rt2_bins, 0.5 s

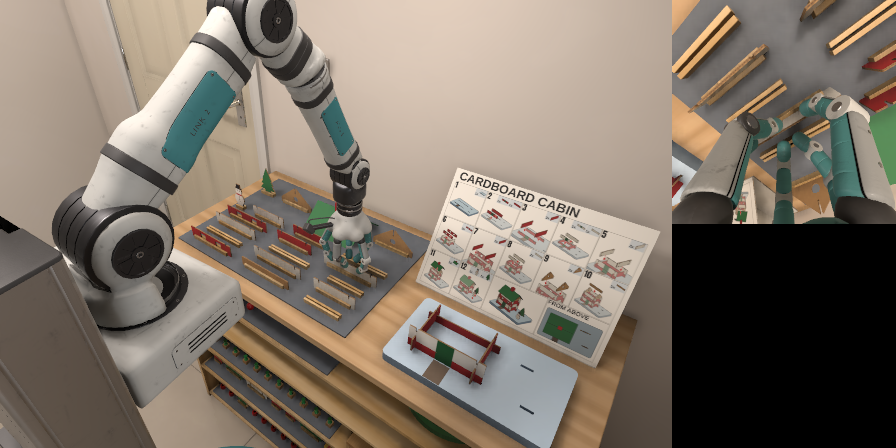R 552 -62 860, 0 0 -100, 100 -7 0, 20, tips 0 -16 146, 41 -13 147, 11 15 146, -11 15 146, -41 -13 147. Base. Camera -161 -499 1577, 67 45 -59, 55 -84 -1

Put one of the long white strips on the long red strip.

0 128 128 115 128 128 128 223 128 128 128 128 128 128 128 128 128 128 128 128 128 128 128 128 128 128
